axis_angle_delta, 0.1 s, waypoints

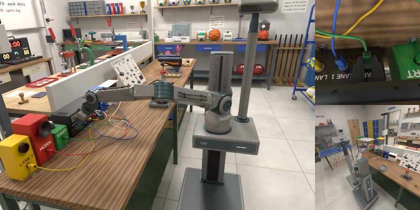R 318 -734 61, -1 -55 -83, 100 0 -1, 13. Base. Camera 1222 -26 618, -89 -25 -39, -26 97 -4

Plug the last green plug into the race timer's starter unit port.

position: 0.1 -1.6 -0.1; rotation: -0.95 -0.26 0.14 0.7; gripper: 0.0
base: 0.0 0.0 0.0
